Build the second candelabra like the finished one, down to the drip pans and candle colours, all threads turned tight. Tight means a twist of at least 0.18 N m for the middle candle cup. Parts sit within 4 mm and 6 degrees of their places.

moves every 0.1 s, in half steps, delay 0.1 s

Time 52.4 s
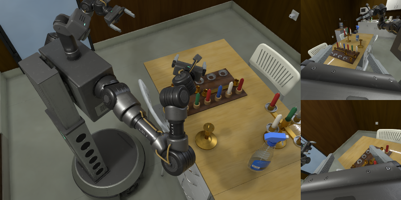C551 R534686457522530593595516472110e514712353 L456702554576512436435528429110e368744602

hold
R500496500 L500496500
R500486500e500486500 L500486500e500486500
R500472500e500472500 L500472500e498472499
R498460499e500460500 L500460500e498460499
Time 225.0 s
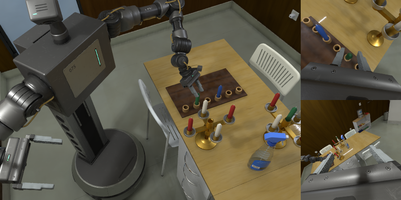C551 R429650323595530503498516401110e324677314 L552763471550577460438500422040e520680558

L497536501
L497526501
L500516500
L501508498
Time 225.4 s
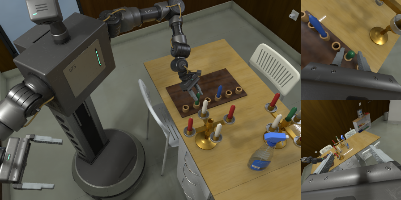C551 R429650323595530503498516401110e324677314 L552770471550577460438500422040e520685557

hold
hold
L500500500500500500460
hold
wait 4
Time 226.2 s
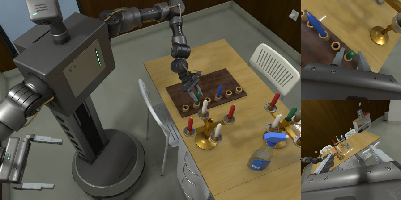C551 R429650323595530503498516401110e324677314 L552771471550577460438500422040e520685556

hold
hold
hold
hold
L500470500
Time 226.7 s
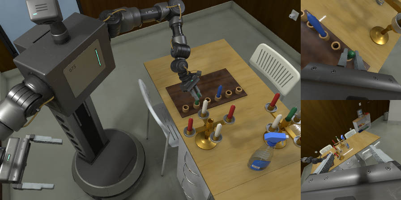C551 R429650323595530503498516401110e324677314 L552771471550577460438500422020e520685556

L499438497
L492418488
L486410472e520452480
L476416450e538450449
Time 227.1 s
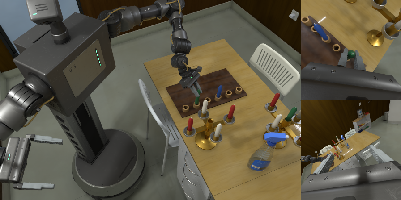C551 R430650323595530503498516401110e324677314 L551760469550576459437500422020e520680558

L469424432
L465428421
L466430419
L472432415
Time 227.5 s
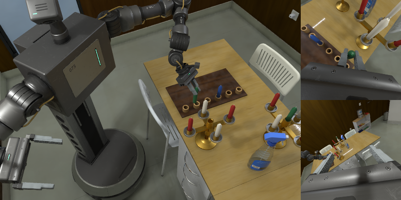C551 R430650323595530503498516401110e324677314 L545743456550576459437500422020e529670543

L478434412e529420360
L489440406
L500450400
L516464400
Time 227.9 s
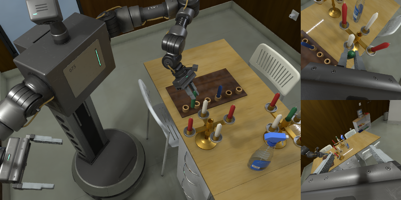C551 R429651323595530503498516401110e324677314 L541729438550576460438500422020e535655515

L528472401
L534480408
L534486417
L530494432
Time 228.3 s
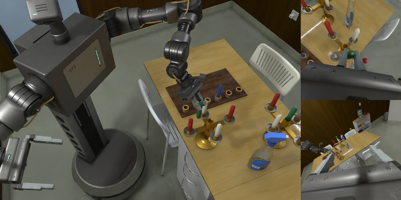C551 R430650323595530503498516401110e324677314 L546723416550577460438500422020e535651497

L523498447
L513500471
hold
hold
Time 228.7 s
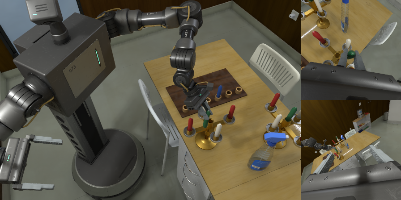C551 R429651322595530503498516401110e324677314 L551722405550577460438500422020e534652489

L499500502
hold
hold
hold
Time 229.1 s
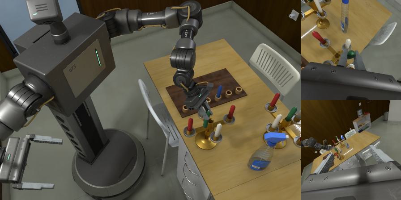C551 R429650323595530503498516401110e324677314 L551722405550577460437500422020e534652489

hold
L518502523
L533506543e508502552
L534508546
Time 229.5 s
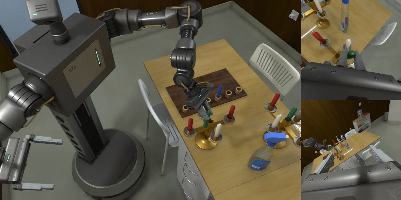C551 R429651322595530503498516401110e324677314 L552722406550577460438500422020e534652491

L530506537
L518506523
L510506511
L505510504
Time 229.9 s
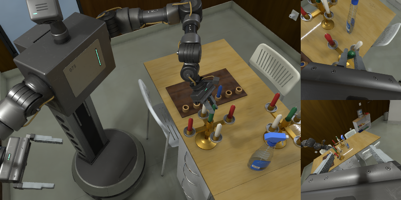C551 R430650323595530503498516401110e324677314 L558724414550577460437500422020e536654500

L501516503
L499524502
L500528500
L500528500
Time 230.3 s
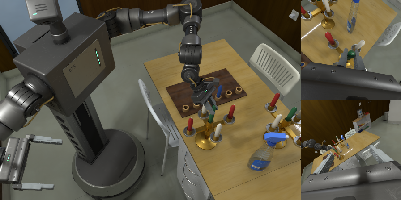C551 R429650323595530503498516401110e324677314 L559727415550577460438500422020e536656501

L500524500
L500518500
L500512500500500500514
hold
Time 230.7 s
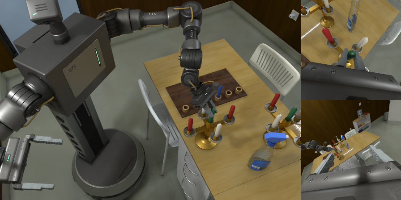C551 R429650323595530503498516401110e324677314 L559733415550577460438500422020e536660501

hold
hold
hold
hold
L497470503500500500540
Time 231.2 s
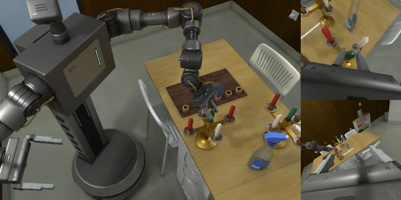C551 R429651323595530503498516401110e324677314 L559733415550577460438500422034e536660501

L493438506500500500540
L479420517500500500532
L462418531e489434519
L446424544e487432525
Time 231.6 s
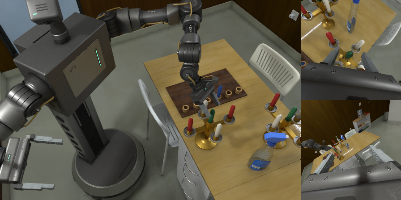C551 R430651323595530503498516401110e324677314 L557723416550576460437500422077e536654502

L435434554e482426527
L435442554e474416524
L441450550e467408520
L449460541e469424517
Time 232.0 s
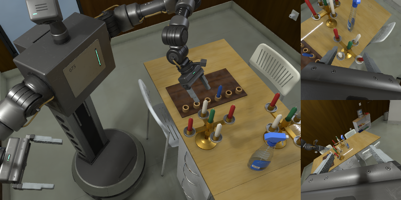C551 R430650323595530503498516401110e324677314 L544708427550576459437500422080e532637508

L460466532e471442511
L479482519e482464507
L492494508e491484500
hold
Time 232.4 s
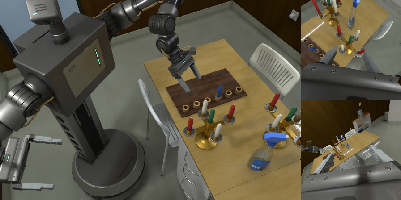C551 R429650323595530503498516401110e324677314 L535701434551576460437500422080e526624511

hold
hold
L500500500
hold
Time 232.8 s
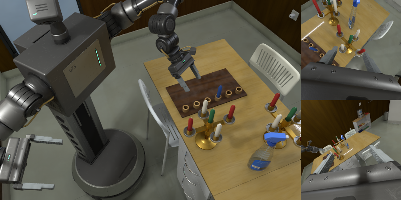C551 R430651323595530503498516401110e324677314 L535701434550577460438500422080e526624511

hold
hold
hold
hold
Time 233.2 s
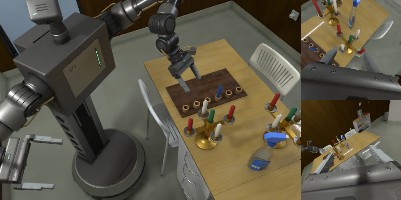C551 R430650323595530503498516401110e324677314 L536701434550577460437500422080e526624511

hold
hold
hold
hold
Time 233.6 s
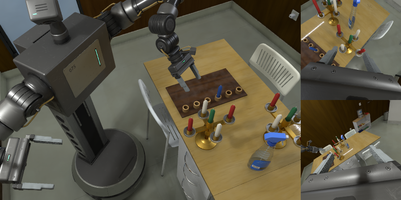C551 R429650323595530503498516401110e324677314 L535701434550577460437500422080e526624511

done
